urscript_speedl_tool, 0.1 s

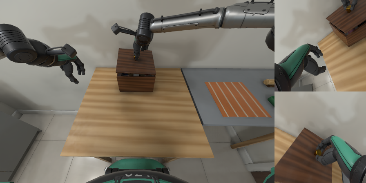R -3 314 495, -11 99 11, 6 -10 99, 16, tips 14 28 124, 25 60 126, 6 59 126, -10 43 56, -22 42 51. L -255 311 330, 0 100 -1, -2 -1 -100, 40, tips 15 -20 124, 24 -74 125, 7 -75 125, -10 -40 66, -22 -39 60. Base. Head 0 45. Camera 501, 0 78 62, 100 0 0

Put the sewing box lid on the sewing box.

speedl(in_tool([-0.001, 0.002, 0.026, 0.00, 0.00, 0.00]), a=5) # right
rq_move(252) # right
set_thumb([0.000, 0.000, 0.000]) # right
set_index([0.000, 0.000, 0.000]) # right
set_middle([0.000, 0.000, 0.000]) # right
set_ring([0.000, 0.000, 0.000]) # right
set_little([0.000, 0.000, 0.000]) # right
speedl(in_tool([0.000, 0.000, 0.000, 0.00, 0.00, 0.00]), a=5) # left
rq_move(149) # left
set_thumb([0.000, 0.000, 0.000]) # left
set_index([0.000, 0.000, 0.000]) # left
set_middle([0.000, 0.000, 0.000]) # left
set_ring([0.000, 0.000, 0.000]) # left
set_little([0.000, 0.000, 0.000]) # left
set_base([0.000, 0.000, 0.00])
set_head([0.00, 0.00])
